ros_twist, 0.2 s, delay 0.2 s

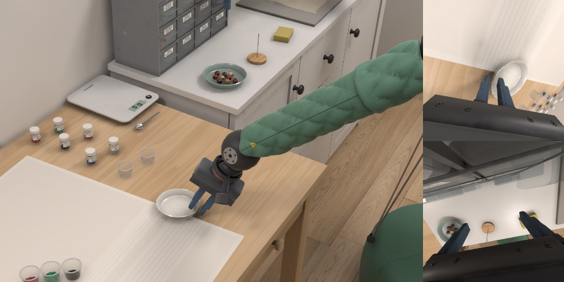R 775 131 960, 0 0 -100, 0 -100 0, 110. L 476 821 772, 44 12 -89, 86 23 45, 17. Camera -172 1881 1856, 41 -70 -58, -85 -52 3

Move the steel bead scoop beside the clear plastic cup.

right_twist: {linear: {x: -0.002, y: -0.002, z: 0.002}, angular: {x: 0.00, y: 0.00, z: 0.00}}
right_gripper: {position: 0.110}
left_twist: {linear: {x: -0.037, y: -0.043, z: 0.142}, angular: {x: 0.00, y: 0.00, z: 0.00}}
left_gripper: {position: 0.017}
